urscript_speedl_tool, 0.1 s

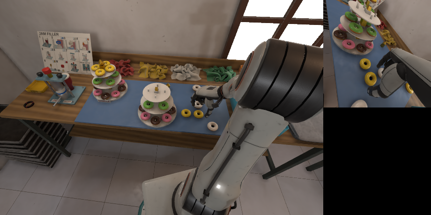R 226 654 542, 0 100 0, -58 0 81, 56, tips 21 13 177, 22 120 179, 9 62 106, -14 57 94, -30 56 85. Base. Camera 726, 0 76 65, 100 0 0

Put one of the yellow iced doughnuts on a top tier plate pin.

speedl(in_tool([0.002, -0.007, 0.084, 0.00, 0.00, 0.00]), a=5)
rq_move(159)
set_thumb([-0.002, 0.057, 0.001])
set_index([0.000, -0.012, 0.000])
set_middle([0.000, 0.000, 0.000])
set_ring([0.000, 0.000, 0.000])
set_little([0.000, 0.000, 0.000])
set_base([0.000, 0.000, 0.00])
